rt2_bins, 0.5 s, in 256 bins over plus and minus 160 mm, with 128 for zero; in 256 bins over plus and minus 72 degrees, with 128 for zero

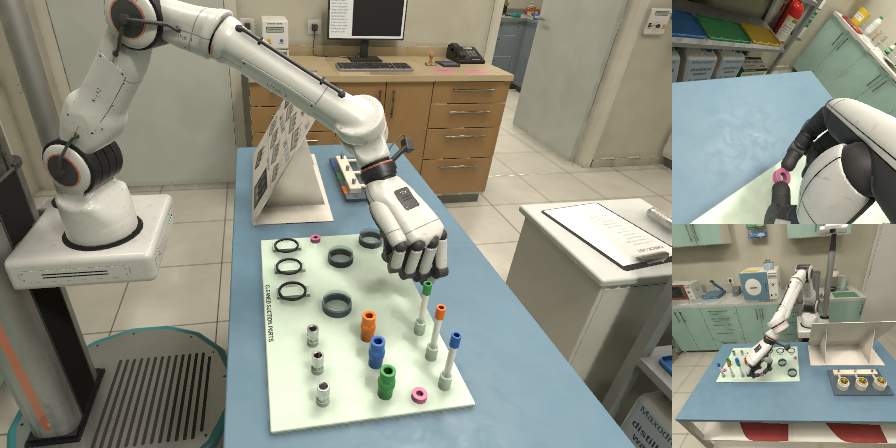R 693 -324 38, 0 0 -100, 51 -86 0, 6, tips 25 47 155, 25 85 157, 9 63 94, -14 60 84, -30 58 76. Base. Camera 440 -939 541, 15 84 -52, 99 -16 4

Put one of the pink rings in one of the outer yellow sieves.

0 133 211 155 128 128 132 255 128 128 128 128 128 128 128 128 128 128 128 128 128 128 128 128 128 128
